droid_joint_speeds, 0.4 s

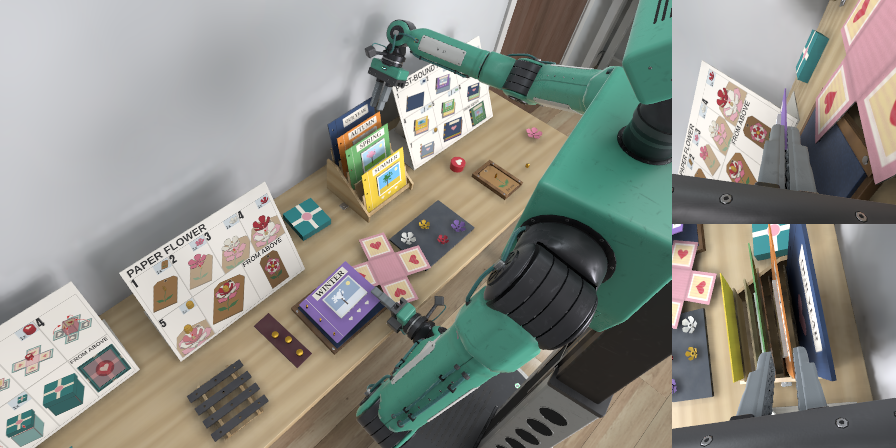R joints 48 34 -34 57 -102 91 -72, 698 -350 1071, -3 51 -86, 97 -19 -14, 18. L joints 16 24 -99 79 101 81 49, 393 79 869, 99 -15 -3, -6 -20 -98, 1. Torso joints 911. Base. Camera 112 671 2068, 34 -48 -81, -80 -60 1

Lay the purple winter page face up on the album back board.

[0.00, 0.00, 0.00, 0.00, 0.00, 0.00, 0.00, 0.84, 0.00, 0.00, 0.00, 0.00, 0.00, 0.00, 0.00, 1.00, 0.000, 0.000, 0.000, 0.000]
